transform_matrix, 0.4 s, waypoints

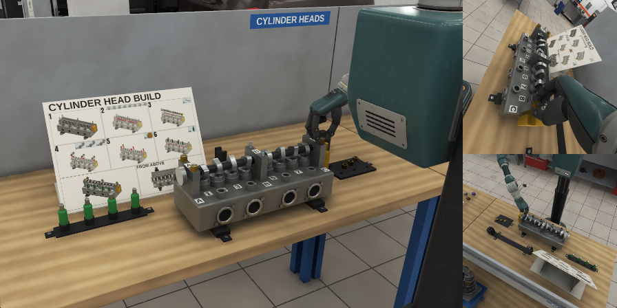R 446 -149 176, 1 1 -100, 34 94 1, 11, tips 14 34 124, 24 61 126, 6 59 125, -10 43 56, -22 42 51. Base. Camera -423 636 640, 79 -45 -42, -48 -87 3
matrix: -0.941 0.339 0.006 0.446 0.339 0.941 0.008 -0.149 -0.002 0.010 -1.000 0.176; gripper: 0.011; thumb: 0.014 0.034 0.124; index: 0.024 0.061 0.126; middle: 0.006 0.059 0.125; ring: -0.010 0.043 0.056; little: -0.022 0.042 0.051
base: 0.000 0.000 0.000

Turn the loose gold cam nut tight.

matrix: -0.983 0.184 0.010 0.446 0.184 0.983 0.003 -0.148 -0.010 0.005 -1.000 0.177; gripper: 0.017; thumb: 0.015 0.031 0.124; index: 0.024 0.065 0.126; middle: 0.006 0.062 0.124; little: -0.021 0.041 0.052
